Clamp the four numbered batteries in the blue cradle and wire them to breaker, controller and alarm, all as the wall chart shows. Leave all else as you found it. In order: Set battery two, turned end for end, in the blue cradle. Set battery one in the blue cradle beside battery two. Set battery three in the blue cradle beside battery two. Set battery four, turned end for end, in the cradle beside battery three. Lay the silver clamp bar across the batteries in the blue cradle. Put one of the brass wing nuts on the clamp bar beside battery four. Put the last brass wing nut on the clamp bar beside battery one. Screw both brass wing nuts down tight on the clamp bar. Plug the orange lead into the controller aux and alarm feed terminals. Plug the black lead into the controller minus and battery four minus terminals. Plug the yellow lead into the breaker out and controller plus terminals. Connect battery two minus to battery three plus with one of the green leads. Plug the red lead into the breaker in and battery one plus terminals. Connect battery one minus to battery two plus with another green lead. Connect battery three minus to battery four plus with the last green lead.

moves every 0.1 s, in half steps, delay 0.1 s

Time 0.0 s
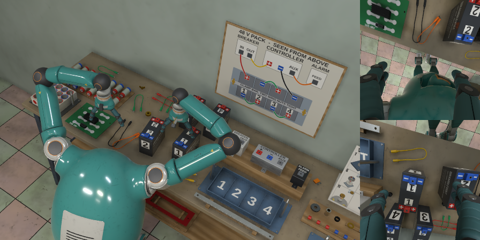C547 R516853555501600500404501528126t500425646i512574647m488574647e566809502 L432838557500600500596500472126t500575645i512426647m488426647e364797580

hold
R500492500e504508508 L500492498e510510514
R500476498502500500500e510514520 L500476496502500500500e527518530
R500460498e510510526 L500462498e535514533
R500454498e505502528 L500454500e533504527
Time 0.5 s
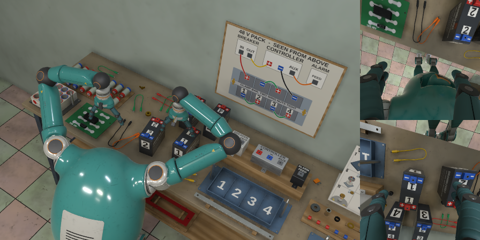C547 R516849554501600501404501528126t500425646i512574647m488574647e567811504 L432834556500600501596500472126t500575645i512426647m488426647e366799583

R498460500e502500526 L500460500e528500519
R500476502e501512528 L500476502e524508516
R502496504498500500500e501530530 L502494504498500500500e524524516
R502508504496500500500e500528522 L502504504e516524512
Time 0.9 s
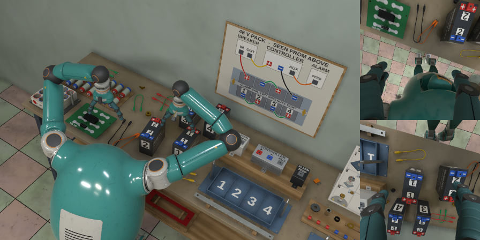C547 R516842554501600501404500528126t500425646i512574647m488574647e568812510 L432826556501600501596500472126t500575645i512426647m488426647e373800588

R500504500
hold
hold
R500500500
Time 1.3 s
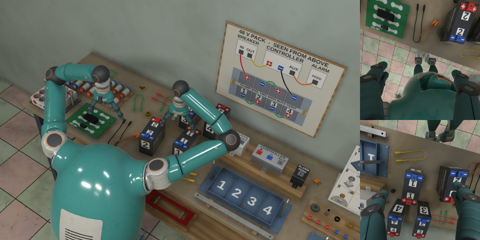C547 R516843554501600499404501528126t500425646i512574647m488574647e568815512 L432827557501600500596500472126t500575645i512426647m488426647e375803590

R500500504
R496502508504498502500
R494506514506496502500
R490508522508494504500
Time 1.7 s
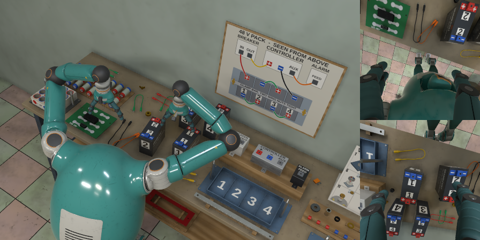C547 R515843556500600501404500527126t500425646i512574647m488574647e568815512 L432827557500600500596500472126t500575645i512426647m488426647e375803590

R489510530512494504500e500502502 L500500500
R485512538516492506500e500498500
R483514546520488506500e500500502
R481516554522486506500e500504504
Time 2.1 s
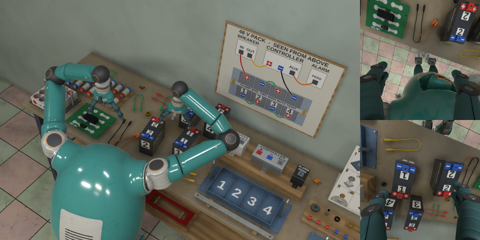C547 R512845563496599511403494521126t500425646i512574647m488574647e567816513 L432827557501600500596500472126t500575645i512426647m488426647e374803589

R479516560526484506500e500504504
R477512566530480503500e498508506
R477510570534478503500e498506506
R475508576538474501500e500508504
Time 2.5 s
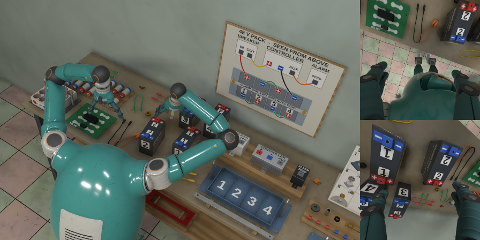C547 R507849578490595529401488506126t500425646i512574647m488574647e567817515 L432827557500600500596500472126t500575645i512426647m488426647e374803589

R473506579542470499500e498512508
R469502579544468497500e498510508
R465500579548464493500e498510508
R461492575552460489500e498510508
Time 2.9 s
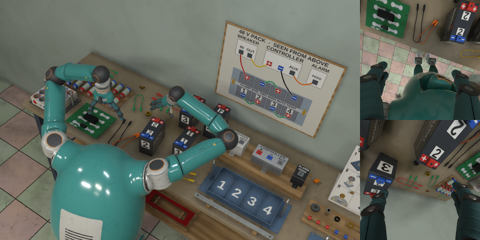C547 R501850596481582554403491479126t500425646i512574647m488574647e567819517 L432827557500600500596500472126t500575645i512426647m488426647e374803589

R457488567554456487500e498508506
R451486561556454483500e498514510
R445480551560452481500e498516510
R439480537560450479500e500516508
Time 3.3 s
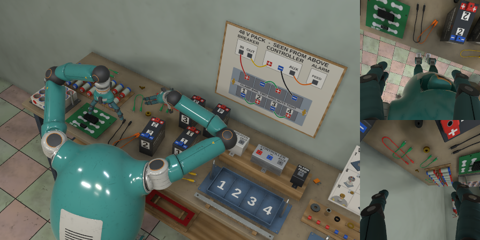C547 R490846610467559574416517449126t500425646i512574647m488574647e566821519 L432827557500600500596500472126t500575645i512426647m488426647e374803589

R432472523564448479500e496506508
R426470507564448479500e496508510
R424464493564448481500e494508512
R422462479562448485500e492506514
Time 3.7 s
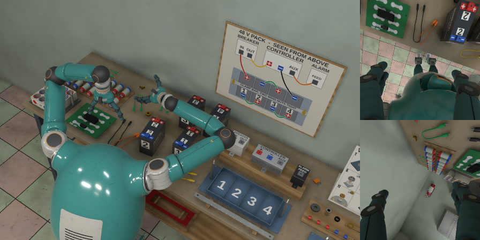C547 R474839614444529577445556438126t500425646i512574647m488574647e565823522 L432827557500600500596500472126t500575645i512426647m488426647e374803589

R421456467560446487500e490498516
R423458455556446489500e486494520
R429460443548444491500e486488518
R433466433540442489500
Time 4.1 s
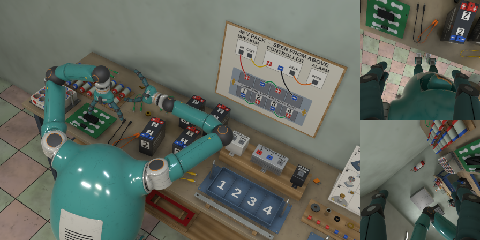C547 R456829606417506556474585453126t500425646i512574647m488574647e563823525 L432827557500600500596500472126t500575645i512426647m488426647e374803589

R443480431532444483500e480476520
R455488431526444478500e476468520
R469508435517446470500e474466520
R485524442509452462500e476464516
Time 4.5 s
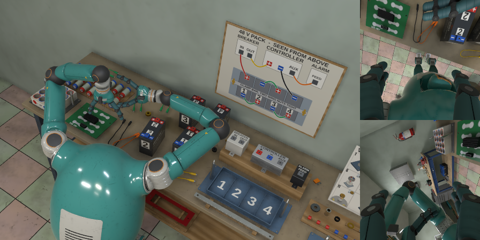C547 R445826590402510518504595469126t500425646i512574647m488574647e558817530 L432827557500600500596500472126t500575645i512426647m488426647e374803589

R501534454505460454500e472456515
R517544466501468446500e472456513
R534544477499476442500e472458511
R548546491499484440500e472460509
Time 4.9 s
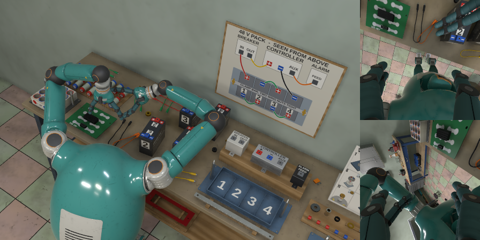C547 R446835580411545492545586478126t500425646i512574647m488574647e553809533 L432827557501600501596500472126t500575645i512426647m488426647e374803589

R558540501499492438500e472460507
R566530509499498438500e474466506
R570520515499504442500e474462502
R572514521501510444500e476468502
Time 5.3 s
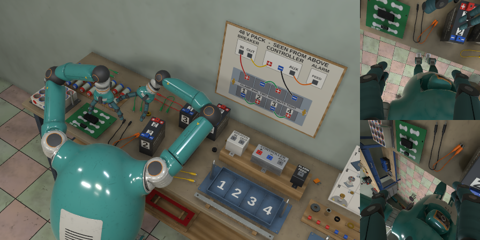C547 R461844581440579488580557480126t500425646i512574647m488574647e547801534 L432827557501600500596500472126t500575645i512426647m488426647e374803589

R572504523503514448500e478470500
R568496521503516452500e480474500
R562490517503516458500e482476498
R556486517503516464500e484480498
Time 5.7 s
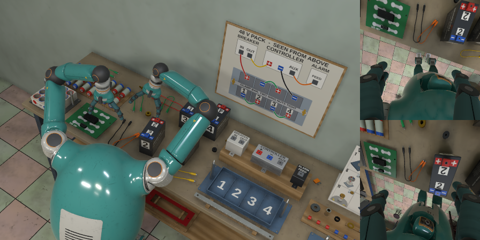C547 R477845586473596494593524471126t500425646i512574647m488574647e543794534 L432827557500600500596500472126t500575645i512426647m488426647e374803589

R550484515505514468500e486482498
R542484511506512474500e488484498
R530486507504512480500e490488498
R522488506502510486500
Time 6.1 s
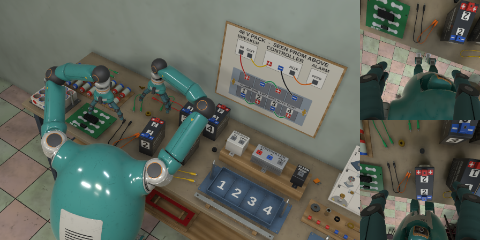C547 R488842589494600499592505462126t500425646i512574647m488574647e540790533 L432827557500600500596500472126t500575645i512426647m488426647e374803589

R514492504502504490500
hold
hold
R500506500t500501500i500499500m500499500 L508506502500486500500t500498500i500502500m500502500e494488494
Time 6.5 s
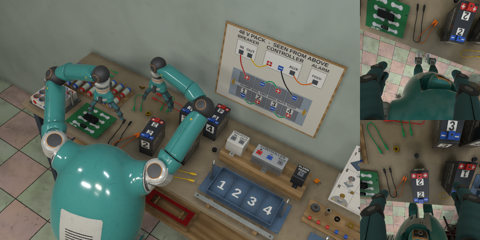C547 R491840590500600500591500459126t500425646i512574647m488574647e539789533 L432827557501600500596500472126t500575645i512426647m488426647e375803589

R500512500t500510500i500490500m500490500 L518514504500468500500t500490500i500510500m500510500e486472486
R500516498t500512500i500488500m500488500 L526520504500452500500t500488500i500512500m500512500e484452474
R500516498t500511500i500489500m500489500 L532524505500440500500t500489500i500511500m500511500e485446470
R500512500t500503501i500499500m500499500 L534524505500436500500t500497501i500502501m500502501e502460478
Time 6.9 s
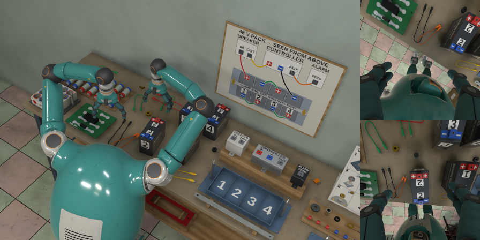C547 R491843590500600500591500459111t500435646i512563647m488563647e539789533 L437830557500600500600500499111t500565646i512437647m488437647e372797586

R500514500t500516502i500488502m500488502 L534524505500436500500t500483502i500513502m500513502
R500516502t500499499i500498499m500498499 L534526507500436500500t500501499i500502499m500502499
R500514502t500499498 L536524507500434498500t500501499i500501499m500501499
R500514500t500503500i500497500m500497500 L536524505500434498500t500498500i500503500m500503500
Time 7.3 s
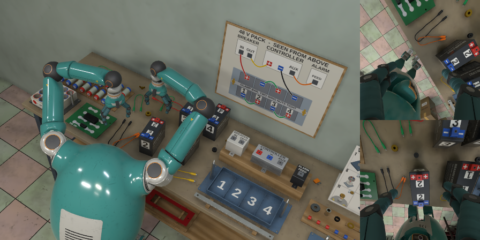C547 R491846590500600500591500459097t500443647i512556648m488556648e540791534 L445836559499600500588500547096t500557647i512444648m488444648e375791584

R500514500500502500500t500499499i500502499m500502499 L534524505502436500500t500501499i500497499m500497499
R500514500i500502500m500502500 L534526505502436500500t500501499
R500514500 L534526505500436500500
R500514500 L534526505500434500500
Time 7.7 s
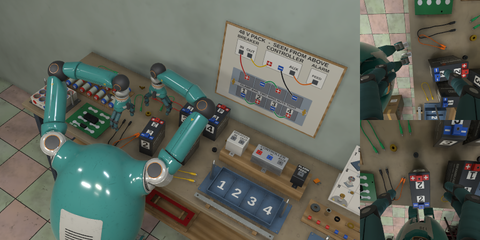C547 R491849590500600500591500458101t500441646i512558647m488558647e540792534 L452841560500600500555500583101t500559646i512441647m488441647e381789583

R500514500 L534526505500434500500
R500514500 L534524505500436498500
R502514500 L534524505500436498500
R500514500 L536524507500434500500
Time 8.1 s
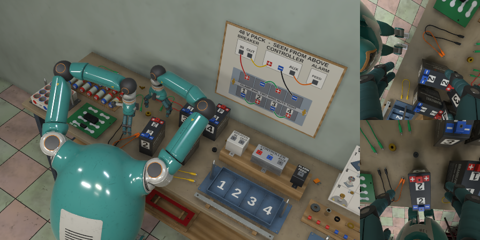C547 R491852590500600500591500458103t500440645i512559647m488559647e541793535 L460847561500600500509500600103t500560645i512440646m488440646e387788582

R500514500 L536526505500434500500
R500514500 L534526505502436500500
R500514500 L534526505502436500500
R500514500 L534524505500436500500
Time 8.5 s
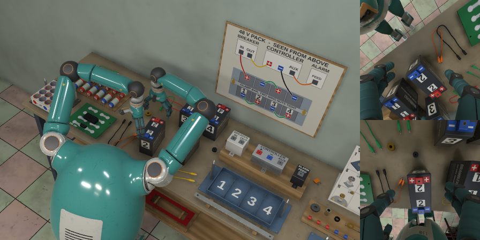C547 R491855590500600500591500458103t500440645i512559647m488559647e541794535 L468852563499600500461500592103t500560645i512440646m488440646e395787580

R500514500 L534524505500434500500e534484479
R500514500 L534524505500434498500e534482477
R500514498 L534524505502438498500
R500514500 L528520505500448500500
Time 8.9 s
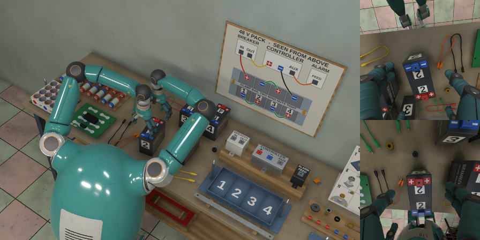C547 R491858590500600500591500458103t500440645i512559647m488559647e542795536 L475858564500600500421500562103t500560645i512440646m488440646e403784576

R500514500 L520516506500462500500
R500508500 L510508502500480500500
hold
L500500500
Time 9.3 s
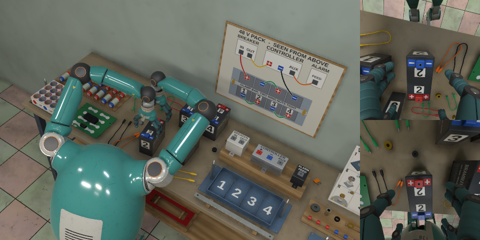C547 R491861589500600500591500458103t500440645i512559647m488559647e542796536 L479861565499600499409500542103t500560645i512440646m488440646e408784575

L500500500500500498500
hold
hold
R500516502t500505500i500496500m500496500 L498524498t500495500i500505500m500505500
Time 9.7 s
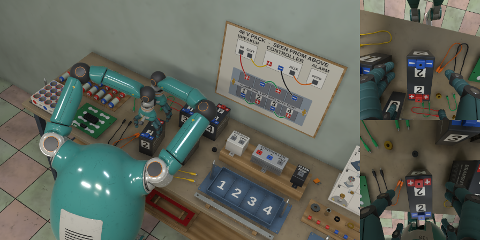C547 R491860589500600500591500458103t500440645i512559647m488559647e542796536 L479861565500600499409500541103t500560645i512440646m488440646e407784575

R500532502t500506500 L498548494500498500500t500494500i500506500m500506500
R500544502i500496500m500496500 L498550496i500506500m500506500
R500544502500498500500i500495500m500495500 L500538498i500506500m500506500
R500538500 L500530500i500506500m500506500
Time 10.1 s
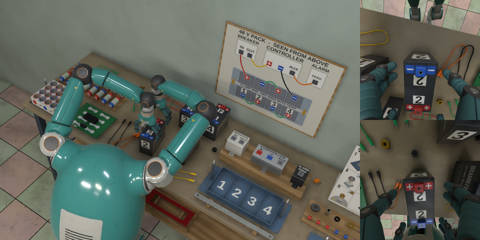C547 R491868590500600500591500459094t500445645i512556647m488556647e543799537 L479869564500600499409500540092t500555645i512446646m488446646e409787576

R500530500t500501500i500495500m500495500 L500524500t500499500i500506500m500506500
R500524500t500502500i500495500m500495500 L498514500t500497500i500506500m500506500
R500520500t500503500i500495500m500495500 Lt500496500i500506500m500506500
R500512500t500503500i500495500m500495500 L500500500t500496500i500506500m500506500
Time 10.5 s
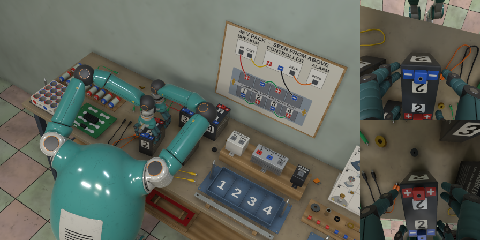C547 R491874590500600500591500459087t500446645i512550647m488550647e543802539 L479874564500600499409500541083t500553645i512453646m488453646e410789577

Rt500504500i500495500m500495500 Lt500496500i500506500m500506500
R500502500t500504500i500495500m500495500 Lt500496500i500506500m500506500
Rt500504500i500495500m500495500 Lt500496500i500500501m500500501
Rt500504500i500495500m500495500 Lt500496500i500499500m500499500
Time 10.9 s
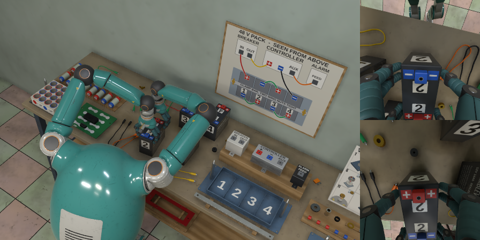C547 R491875590500600500591500459077t500451645i512544647m488544647e543803539 L479874564500600499409500541074t500549645i512457646m488457646e410789577

Rt500504500i500495500m500495500 Lt500499500i500501500m500501500
Rt500506501i500495500m500495500 L500502500t500484499i500515498m500515498
Rt500524498i500482498m500482498 Lt500467494i500529495m500529495
Rt500540491i500470494m500469494 Lt500456487i500537491m500537491
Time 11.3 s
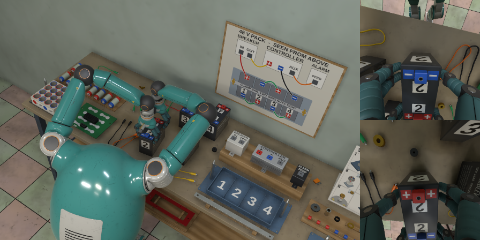C547 R491875590500600500591500459073t500453646i512542647m488542647e543803539 L479874564500600499409500541071t500546645i512458646m488458646e410789577

Rt500544486i500465491m500465491 Lt500456487i500535492m500535492
Rt500545485i500463490m500463490 Lt500455486i500537491m500537491
hold
Rt500544486
R500494500 L500494500
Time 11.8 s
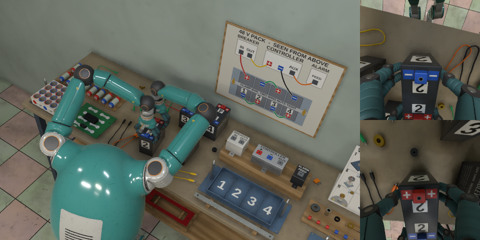C547 R491875590500600500591500459069t500455645i512541647m488541647e543803539 L479874564500600499409501541069t500545645i512459646m488459646e410789577

R500490500 L500490500
R500484500 L500484500
R500478500 L500478500
R500474500 L500474500
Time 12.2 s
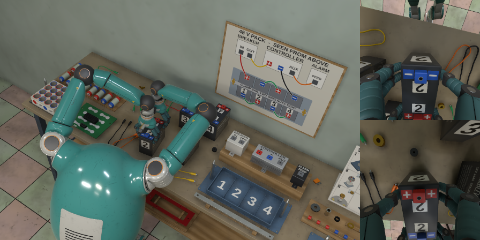C547 R491875590500600499591500459069t500455645i512541647m488541647e543803539 L479873564500600499409500541069t500545645i512459647m488459647e410789577

R498470498 L500472498
R498472498 L500476498
R498468498e498486494 L498470498
Re498490496
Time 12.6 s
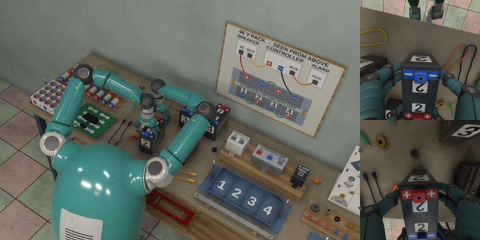C547 R491873590500600499591500459069t500455645i512541647m488541647e543802539 L479871564500600499409500541069t500545645i512459647m488459647e409788577

R498480498502500500500e498490496
Re498494498
L500488498
hold
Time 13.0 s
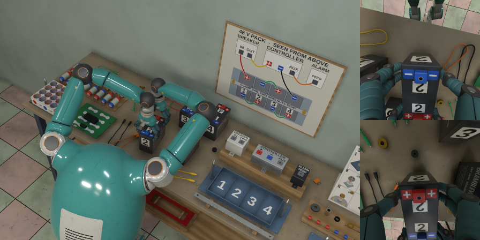C547 R491871590500600500591500459069t500455645i512541647m488541647e543801538 L479869564500600499409500541069t500545645i512459647m488459647e409787576

hold
hold
R496488494
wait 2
R498486494
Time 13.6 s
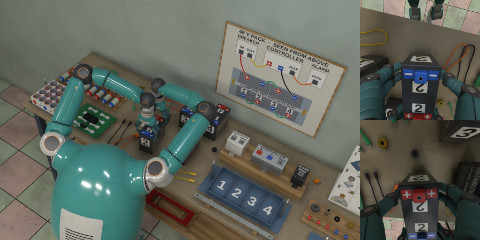C547 R491871590500600500591500459069t500455645i512541647m488541647e543801538 L479869564500600499409500541069t500545645i512459647m488459647e409787576

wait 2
R496466494 L498466498
R496444496500504500500 L496444502502502498500
R498428498500516500500 L486430510502516498500
R500430500500530500500e490468488 L476432520500530500500
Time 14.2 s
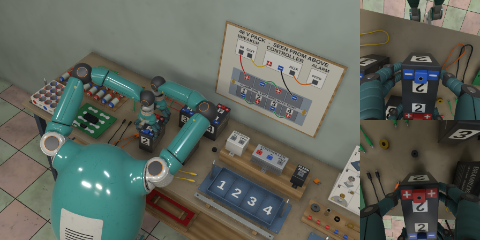C547 R491867590500600500591500458069t500455645i512541647m488541647e543799537 L479865564501600499409501542069t500545645i512459647m488459647e407785576

R500438502500536500500e490472490 L472438527500536500500
R500444504500538500500e490474490 L473446529502536500500
R500450500500538500500e490478492 L475450528502536500500
R500448498502538500500e492478490 L475450530502538500500
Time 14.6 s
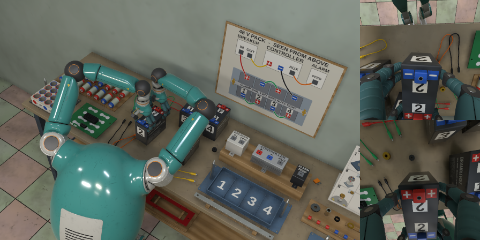C547 R492856592500600500577500437069t500455645i512541647m488541647e541794536 L473855569500600499422501563069t500545645i512459647m488459647e400784577

R500448498500538500500e490478490 L477448530500538500500
R498448498500538502500e488476490 L477448530500536500500
R496448496500538500500e488476490 L477450530502536500500
R494446496502538500500e486474490 L479448532502536500500
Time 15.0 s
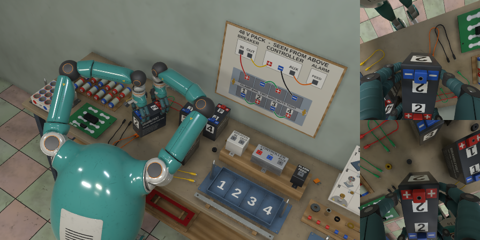C547 R492848592500600500556500417069t500455645i512541647m488541647e539790534 L468847576500600499443501582069t500545645i512459647m488459647e393785579

R494448494502536500500e486476492 L481448532502536500500
R494450494500536500500e484478492 L481450532502536500500
R492450494500538500500e484478492 L483452534500536500500
R490454494500538500500e484478492 L483456534500536502500
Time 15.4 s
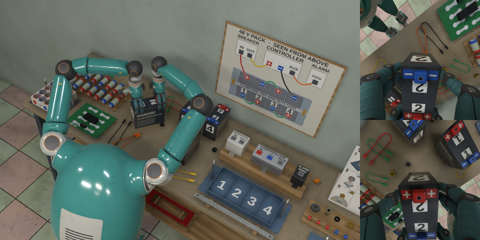C547 R491840592500600500531500405069t500455645i512541647m488541647e536786532 L464838583500600500469500595069t500545645i512459647m488459647e389786580

R490456494500536500500e482476492 L485458534502536500500
R488462492502536500500e484480492 L487464534502536500500
R486470492502538500500e486484494 L487470534502536500500
R486474492500538500500e484484496 L489474534502536500500
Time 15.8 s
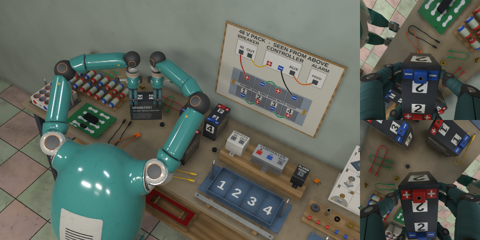C547 R490834592500600500503500400069t500455645i512541647m488541647e533782531 L461832591500600499497501600069t500545645i512459647m488459647e388787581

R484478494500536500500e484484496 L491478534502536500500
R484482494500536500500e484486496 L491484532502536500500
R482484494500536500500e482486496 L493486532502536500500
R482486494500536500500e482486496 L493488532502536500500
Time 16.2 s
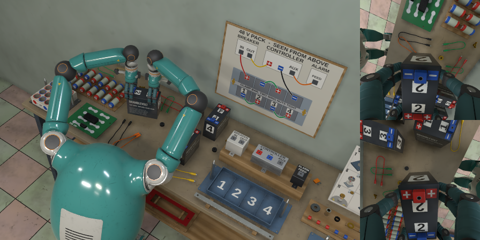C547 R487832592500600500474500403069t500455645i512541647m488541647e530780531 L459830599500600500526500597069t500545645i512459647m488458647e388790583

R480486494500538500500e482486496 L495486532502536500500
R480484494502538498500e480486498 L497486532502536500500
R478484494500536498500e478488500 L497486530502536500500
R478484496500536500500e478488500 L497486528502536500500
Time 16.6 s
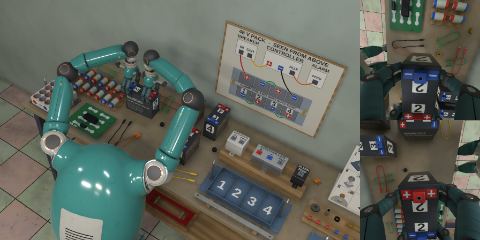C547 R483832592501600500448500415069t500455645i512541647m488541647e526777531 L458831607500600500552500585069t500545645i512459647m488458647e390793585

R476486496500536500500e480492502 L499486528502536500500
R476486498500536500500e486502510 L501486528502536500500
R476486498500538500500e484502510 L501486528502536500500
R476486498502536498500e478494504 L502486526502534500500
